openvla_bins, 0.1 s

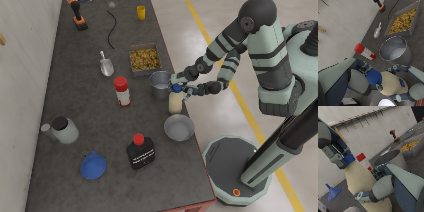R 95 -45 1036, -70 64 -33, -71 -57 41, 59, tips 19 3 105, 20 74 106, 2 74 105, -12 73 102. L 85 -85 966, 1 58 81, 97 18 -14, 36, tips 12 -14 105, 18 -63 105, 3 -63 105, -10 -58 102. Camera 910, -1 -59 -81

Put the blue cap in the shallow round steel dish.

128 128 128 128 128 128 138 128 128 128 128 128 128 128 128 128 128 128 128 128 128 128 128 113 107 67 128 128 128 128 128 128 128 128 128 128 128 128
